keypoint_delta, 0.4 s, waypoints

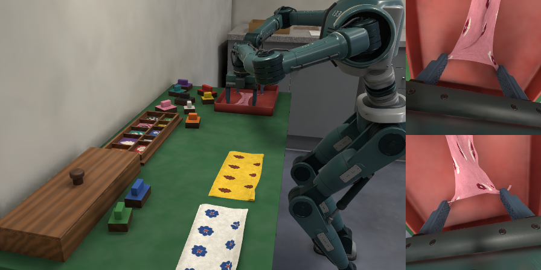R 202 471 1578, -1 100 -4, -96 0 29, 91. L 146 471 1386, 1 100 3, 96 0 -28, 89. Base. Camera 490, 0 40 92, 100 0 0

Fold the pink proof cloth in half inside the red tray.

R505523505509499508499501507 L503524495507498491495502494 B500500500
